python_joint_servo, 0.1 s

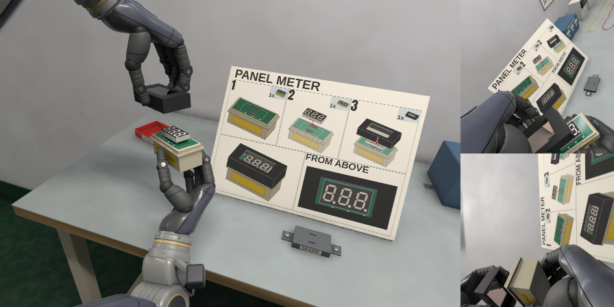R joints -78 54 110 60 86 -75 -25, 497 163 188, 5 67 74, 100 -3 -3, 36, tips 11 22 124, 21 72 125, 4 73 126, -13 74 122, -28 68 109. L joints 49 80 -51 105 67 -97 38, 499 198 278, 0 -11 -99, -99 12 -1, 41, tips 16 -16 125, 21 -73 125, 4 -72 125, -13 -71 122, -28 -87 110. Torso joints 534. Base. Camera 265 -189 442, 61 60 -52, 73 -69 6
right.servo_j([-1.360, 0.947, 1.922, 1.040, 1.507, -1.305, -0.438])
right.gripper.move(0.036)
right.move_thumb(0.011, 0.022, 0.124)
right.move_index(0.021, 0.072, 0.125)
right.move_middle(0.004, 0.073, 0.126)
right.move_ring(-0.013, 0.074, 0.122)
right.move_little(-0.028, 0.068, 0.109)
left.servo_j([0.853, 1.391, -0.890, 1.830, 1.172, -1.701, 0.658])
left.gripper.move(0.041)
left.move_thumb(0.016, -0.016, 0.125)
left.move_index(0.021, -0.073, 0.125)
left.move_middle(0.004, -0.072, 0.125)
left.move_ring(-0.013, -0.071, 0.122)
left.move_little(-0.028, -0.087, 0.110)
torso.move(0.534)
base.move(0.000, 0.000, 0.000)

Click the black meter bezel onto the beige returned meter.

right.servo_j([-1.359, 0.946, 1.922, 1.036, 1.508, -1.306, -0.442])
right.gripper.move(0.021)
right.move_thumb(0.015, 0.065, 0.106)
right.move_index(0.020, 0.047, 0.117)
right.move_middle(0.004, 0.059, 0.121)
right.move_ring(-0.012, 0.066, 0.120)
left.servo_j([0.797, 1.386, -0.919, 1.846, 1.139, -1.691, 0.728])
left.gripper.move(0.026)
left.move_thumb(0.017, -0.061, 0.108)
left.move_index(0.020, -0.048, 0.117)
left.move_middle(0.005, -0.057, 0.120)
left.move_ring(-0.012, -0.064, 0.120)
left.move_little(-0.028, -0.088, 0.110)
torso.move(0.536)
